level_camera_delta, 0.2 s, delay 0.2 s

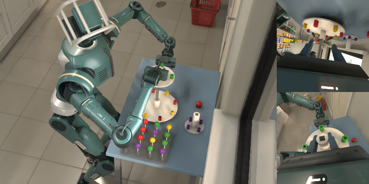R 132 1290 1397, 24 50 83, 96 -1 -28, 33. L 162 1461 1520, -22 50 -84, 97 0 -26, 61. Base. Camera 1577, 1 72 69, 100 -2 0

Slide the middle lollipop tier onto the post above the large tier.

R500530500500500501467 L500500500 B500500500
